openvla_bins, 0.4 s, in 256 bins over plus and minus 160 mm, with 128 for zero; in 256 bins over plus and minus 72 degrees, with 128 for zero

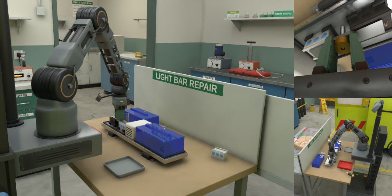R -135 90 1411, -2 97 23, -31 -23 92, 23. Base. Camera 513, 2 -97 -23

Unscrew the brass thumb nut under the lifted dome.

129 128 127 129 75 115 92 128 128 128
